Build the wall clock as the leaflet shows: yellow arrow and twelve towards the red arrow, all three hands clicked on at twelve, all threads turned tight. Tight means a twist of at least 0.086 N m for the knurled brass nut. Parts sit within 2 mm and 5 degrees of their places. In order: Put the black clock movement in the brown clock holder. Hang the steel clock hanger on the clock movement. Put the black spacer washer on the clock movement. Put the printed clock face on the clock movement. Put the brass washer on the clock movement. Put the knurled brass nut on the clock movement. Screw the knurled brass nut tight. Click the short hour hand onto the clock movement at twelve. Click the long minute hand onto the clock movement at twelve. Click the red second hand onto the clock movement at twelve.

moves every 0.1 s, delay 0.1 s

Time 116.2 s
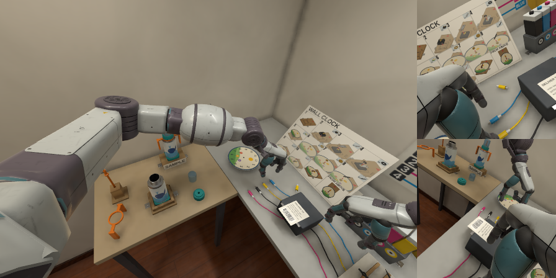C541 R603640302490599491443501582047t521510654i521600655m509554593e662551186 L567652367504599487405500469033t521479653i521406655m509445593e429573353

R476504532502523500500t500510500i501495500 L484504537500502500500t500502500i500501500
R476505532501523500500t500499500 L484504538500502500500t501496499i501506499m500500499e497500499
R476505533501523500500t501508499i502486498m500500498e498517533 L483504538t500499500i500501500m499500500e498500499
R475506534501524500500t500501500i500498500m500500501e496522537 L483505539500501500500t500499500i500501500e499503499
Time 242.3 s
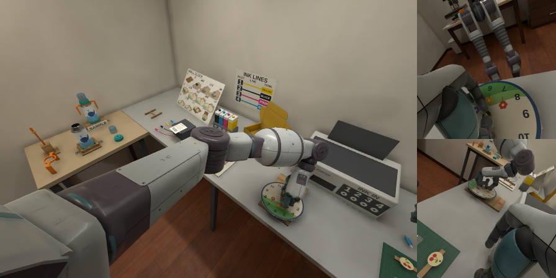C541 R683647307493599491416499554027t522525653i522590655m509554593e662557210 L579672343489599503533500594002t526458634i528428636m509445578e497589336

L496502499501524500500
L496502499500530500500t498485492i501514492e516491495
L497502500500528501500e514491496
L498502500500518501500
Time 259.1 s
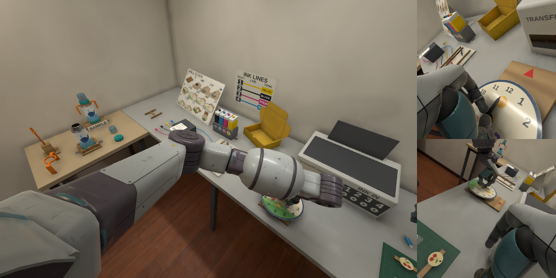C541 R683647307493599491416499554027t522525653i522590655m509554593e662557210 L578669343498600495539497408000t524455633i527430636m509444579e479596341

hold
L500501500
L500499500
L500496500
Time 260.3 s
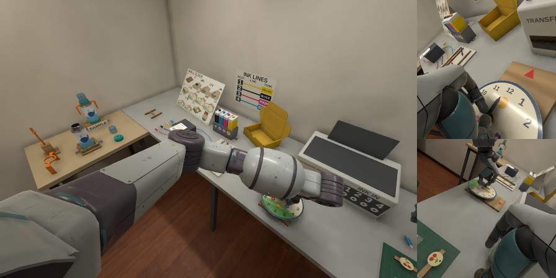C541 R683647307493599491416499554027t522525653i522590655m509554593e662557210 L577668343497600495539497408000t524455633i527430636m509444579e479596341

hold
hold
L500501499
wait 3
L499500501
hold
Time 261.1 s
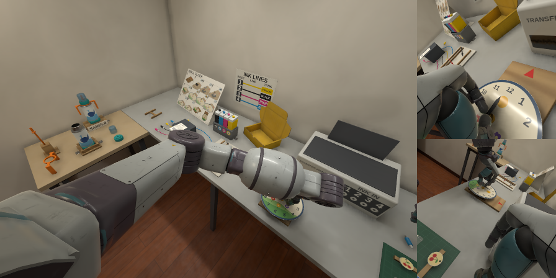C541 R683647307493599491416499554027t522525653i522590655m509554593e662557210 L577668343497600495539497408000t524455633i527430636m509444579e479596341

L500501501
hold
hold
L500501501
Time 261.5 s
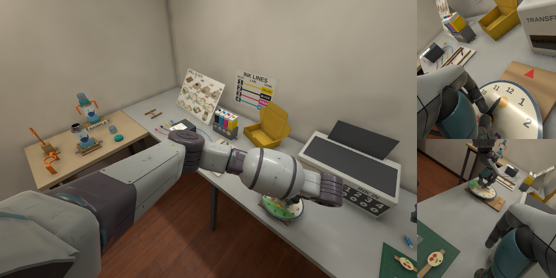C541 R683647307493599491416499554027t522525653i522590655m509554593e662557210 L577669343497600495539497408000t524455633i527430636m509444579e479596341

L500502501
L499502501
L498501500
L499501499t502494496i501505497
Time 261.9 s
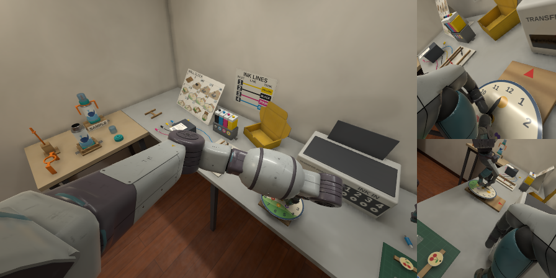C541 R683647307493599491416499554027t522525653i522590655m509554593e662557210 L577669343497600495539497408000t524455634i527430636m509444579e478596341

Lt502493496
L501501499i501506497
Lt501495497i501504498
L501501500t501497498i500502499
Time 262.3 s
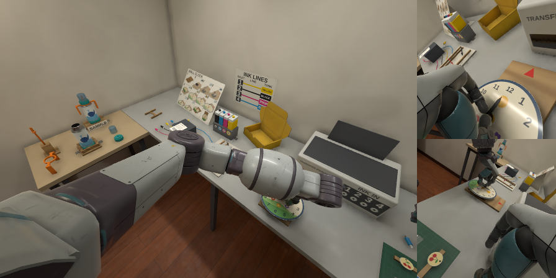C541 R683647307493599491416499554027t522525653i522590655m509554593e662557210 L577669343497600495539497408000t525455633i527430636m509444579e479596341

L501501501m500501501
L500500502m500501502
L499500501
Lm500500502
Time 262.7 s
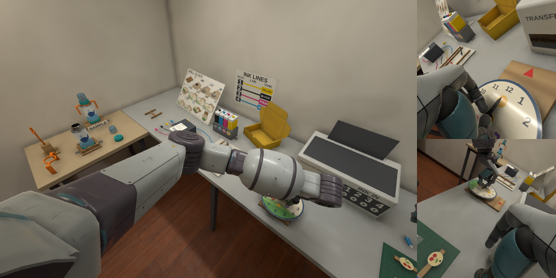C541 R683647307493599491416499554027t522525653i522590655m509554593e662557210 L577669343497600495539497408000t525455633i527430636m509445580e479597341

L499501500t501495498m500500501
L500501500i500502499
Li500503499m500500499
Lm500499498
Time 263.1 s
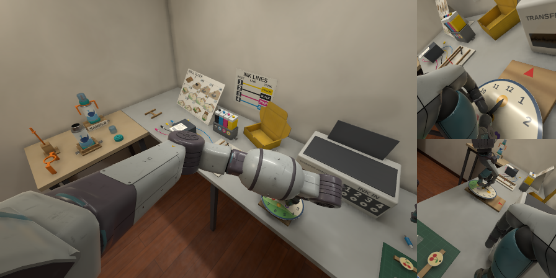C541 R683647307493599491416499554027t522525653i522590655m509554593e662557210 L577670343497600495539497408000t525455633i527430636m509445581e478597341

hold
hold
L500497500m500500499
L500493500
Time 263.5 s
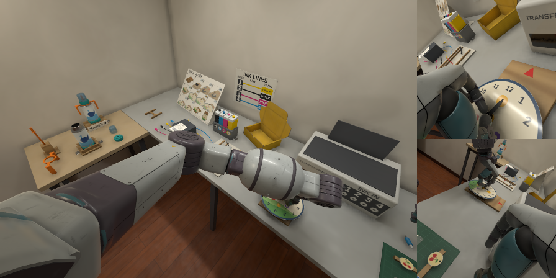C541 R683647307493599491416499554027t522525653i522590655m509554593e662557210 L577669343497600495539497408000t525455633i527430636m509444579e478597341

L500490500
L499489500e500492504
L494488498e497491505
L490488496e494487508
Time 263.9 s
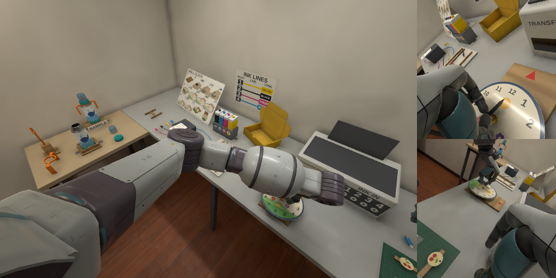C541 R683647307493599491416499554027t522525653i522590655m509554593e662557210 L576665343497600495539497408000t525455633i527430636m509444579e478594342

L492493496e496490506
L496497499500500501500t500495498i501504498
hold
hold
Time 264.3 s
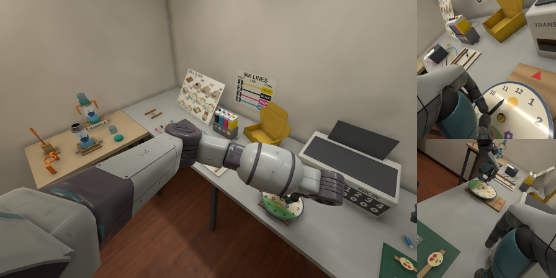C541 R683647307493599491416499554027t522525653i522590655m509554593e662557210 L574663342497600496539497408000t525455633i527430636m509444579e477591344

hold
hold
L502502500503496501500e510494500
L504504500506493502500e520489498
L507505500508492502500i501505497e524491495
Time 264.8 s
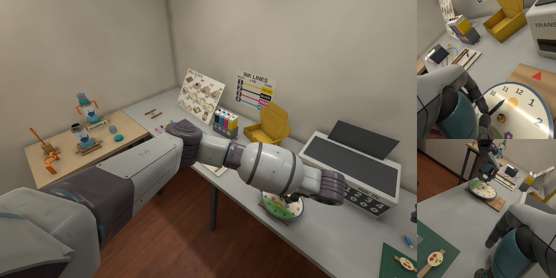C541 R683646307493599491416499554027t522525653i522590655m509554593e662557210 L575663342496600498542500409000t525455633i527430636m509444579e481589344

L507505500508492503500e525491494
L506505500507491503500e526491494
L505504501507491503500t500496498i500504498e523494493
L503503500t500497498i500503498m500500501
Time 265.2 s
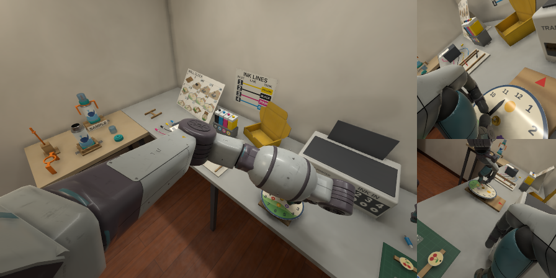C541 R683647307493599491416499554027t522525653i522590655m509554593e661557210 L577665343493600507551509415000t525455633i527430636m509444579e488586342

L501503500502498501500t500496498i501504498
L500503501t500497498i501503498
L500504500m500501501
L500504500m500501502
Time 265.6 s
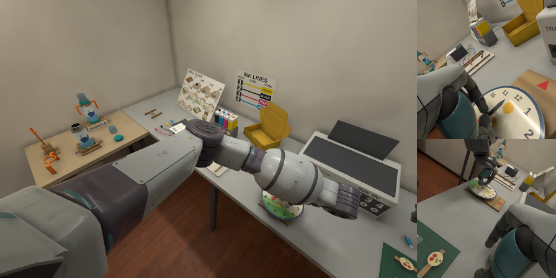C541 R683647307493599491416499554027t522525653i522590655m509554593e662557210 L577667343491599510555514418000t525455633i527430636m509444579e492587340

L500505500t500497499
L500504500
hold
L500501500
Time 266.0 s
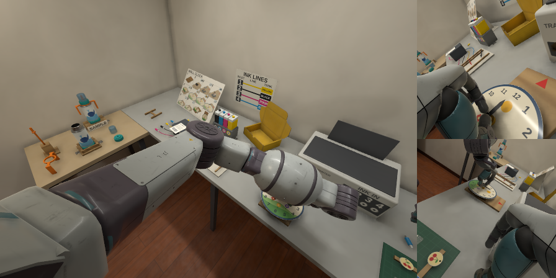C541 R683647307493599491416499554027t522525653i522590655m509554593e662557210 L577668343491599510555514418000t525455633i527430636m509445581e492588340

hold
hold
hold
L500500500498497501500
L500500500497494503500e509495498
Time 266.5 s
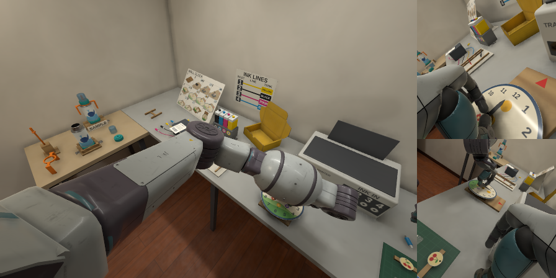C541 R683647307493599491416499554027t522525653i522590655m509554593e662557210 L577669343490599509556513418000t525455633i527430636m509445581e492588339

L501501500e511490499
L501501500499498501500e508488501
hold
L499500501
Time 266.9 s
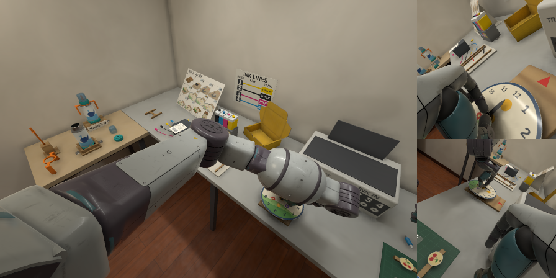C541 R683647307493599491416499554027t522525653i522590655m509554593e661557210 L577669343488599507559513421000t525455633i528430636m509445581e495585339

L499501501
hold
L499501500
L500501500
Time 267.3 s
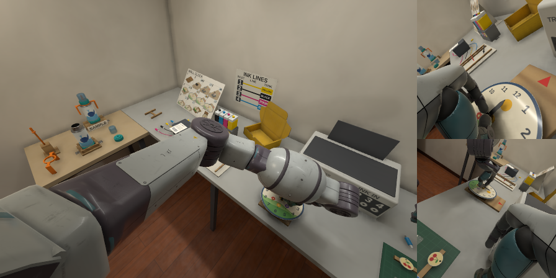C541 R683647307493599491416499554027t522525653i522590655m509554593e662557210 L577669343488599506559512421000t525455633i528430636m509445581e495585339

hold
L501501500
hold
L501501501
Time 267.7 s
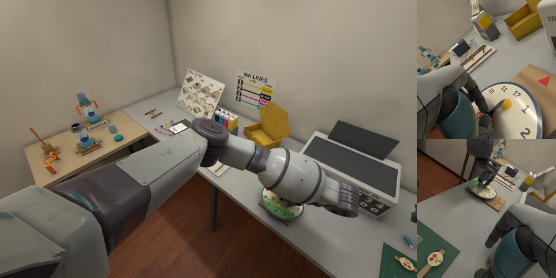C541 R683646307493599491416499554027t522525653i522590655m509554593e662557210 L578669343488599506559512421000t525455633i528430636m509445581e495585339

L500500502
L499500501
Lt501496498i500504498m500500499
L499501500t501495498
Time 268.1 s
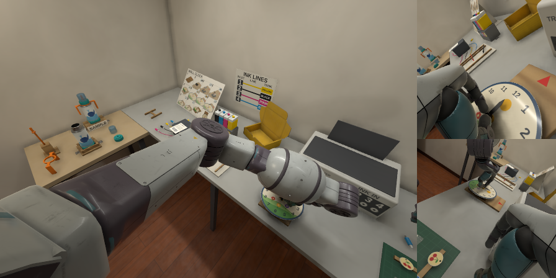C541 R683647307493599491416499554027t522525653i522590655m509554593e662557210 L577670343488599506559512421000t524455633i528430636m509445581e495585339

L500501500t501496498i500503498
hold
L500501500
Lm500500501
